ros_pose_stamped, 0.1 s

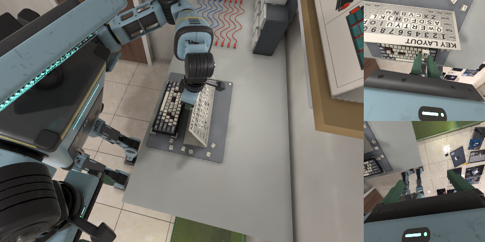R 343 -262 335, 0 0 -100, 0 -100 0, 110. L 457 146 184, -12 1 -99, -9 -100 0, 15. Base. Camera 530 -233 770, -12 46 -88, 97 24 -1
right_pose: {position: {x: 0.3434, y: -0.2617, z: 0.3349}, orientation: {x: -1.000, y: 0.000, z: -0.001, w: 0.000}}
right_gripper: {position: 0.1100}
left_pose: {position: {x: 0.4566, y: 0.1456, z: 0.1839}, orientation: {x: -0.997, y: 0.046, z: 0.060, w: 0.005}}
left_gripper: {position: 0.0145}
base: {forward: 0.0000, left: 0.0000, turn_left: 0.000}

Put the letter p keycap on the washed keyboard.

right_pose: {position: {x: 0.3437, y: -0.2618, z: 0.3348}, orientation: {x: -1.000, y: 0.000, z: -0.001, w: 0.000}}
left_pose: {position: {x: 0.4044, y: 0.1519, z: 0.1559}, orientation: {x: -0.998, y: 0.020, z: 0.066, w: 0.002}}
left_gripper: {position: 0.0090}
